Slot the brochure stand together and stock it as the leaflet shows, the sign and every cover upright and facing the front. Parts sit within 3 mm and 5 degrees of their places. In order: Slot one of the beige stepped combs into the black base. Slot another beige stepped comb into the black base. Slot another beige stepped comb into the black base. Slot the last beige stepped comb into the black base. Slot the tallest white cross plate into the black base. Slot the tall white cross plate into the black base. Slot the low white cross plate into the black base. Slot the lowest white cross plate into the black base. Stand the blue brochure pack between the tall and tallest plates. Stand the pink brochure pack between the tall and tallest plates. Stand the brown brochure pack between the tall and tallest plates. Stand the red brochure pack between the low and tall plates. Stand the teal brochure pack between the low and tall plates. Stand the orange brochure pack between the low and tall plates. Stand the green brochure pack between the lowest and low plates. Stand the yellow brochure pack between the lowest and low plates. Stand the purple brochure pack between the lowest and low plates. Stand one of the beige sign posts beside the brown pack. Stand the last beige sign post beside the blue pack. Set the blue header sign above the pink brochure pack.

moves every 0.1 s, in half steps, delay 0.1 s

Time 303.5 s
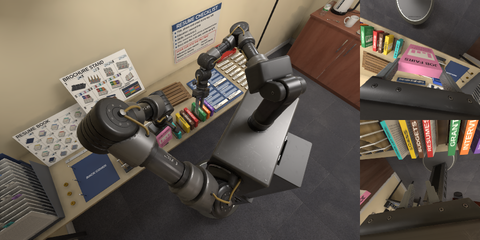C561 R526731398492586449575539554029e580648464 L473693337494600506431500428095e460582290

R484532503514502497500 L490498499500468500500
R472552506522502496500 L486500499500448500500
R461574511530502496500 L480502502500430500500
R453588514538504493500 L478502502500416500500e503504510
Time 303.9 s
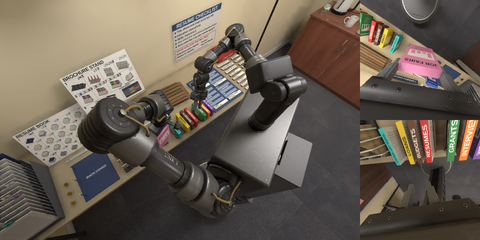C561 R522737399493590458576532557029e572650463 L472693337493600504450500413095e459583290

R451596516542506493500 L476500502500410500500e503502510
R451592514542504493500 L476498502500408500500e497506508
R461576511536504495500 L478500500500408500500e493510507
R469558509528504496500 L480500500500408502500e492512505
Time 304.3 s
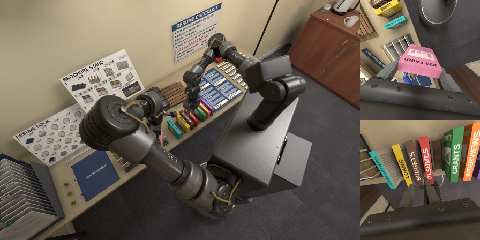C561 R512757402498599485579511561029e548658453 L466694338492600499514500401094e459584292

R481536508518502499500 L480500502500408502500e490514501
R492518505510500499500 L480500504500406500500e486516499
R498506502 L480500504500406500500e484516495
L480500504500408502500e481518494
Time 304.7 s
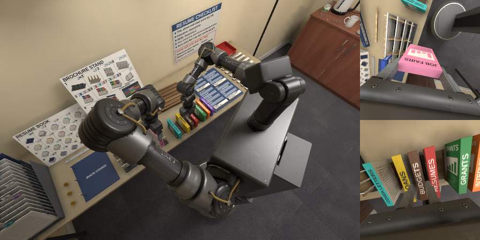C561 R507766403500600499580501560029e538663445 L462694338495600493575499434094e457587293

L480500502500410502500e481520492
L480500502500408500500e481518490
L480500504502408500500e479520488
L480500504500408500500e479520486
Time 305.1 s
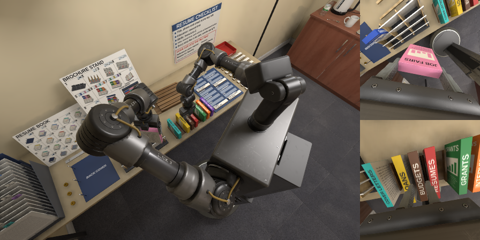C561 R507767403500600500580500561029e537664445 L457695339500600491600500498094e452591291

L480500504500408500500e481520486
L478500504500406500500
L478500506500408500500
L480500506500408500500
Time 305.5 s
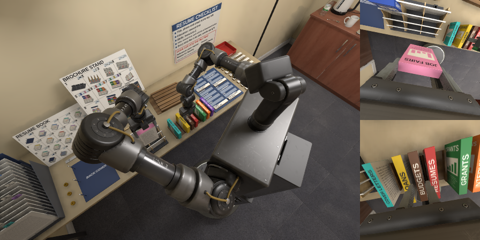C561 R507767403500600500580500561029e537664445 L452695340506600493577500564094e448596288

L478500504500406502500
L478500506500408500500e484518481
L478500506500406500500e485518483
L478500506500406500500e484520481
